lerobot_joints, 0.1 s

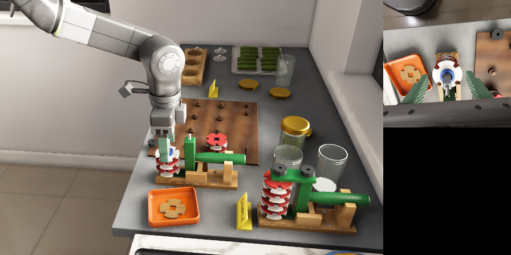R joints 28 44 73 0 63 32, 527 -321 98, 0 0 -100, 86 51 0, 70. Torso joints 426. Base. Camera 28 -770 596, 67 50 -55, 60 -80 -1
{"j1.pos": 27.8, "j2.pos": 44.1, "j3.pos": 73.0, "j4.pos": -0.2, "j5.pos": 63.0, "j6.pos": 31.8, "grip.pos": 63, "t1.pos": 426.4, "forward.pos": 0.0, "left.pos": 0.0, "turn_left.pos": 0.0}

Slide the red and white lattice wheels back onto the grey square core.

{"j1.pos": 27.7, "j2.pos": 41.0, "j3.pos": 70.2, "j4.pos": -0.2, "j5.pos": 68.9, "j6.pos": 31.8, "grip.pos": 63, "t1.pos": 426.4, "forward.pos": -0.1, "left.pos": 0.0, "turn_left.pos": 0.0}
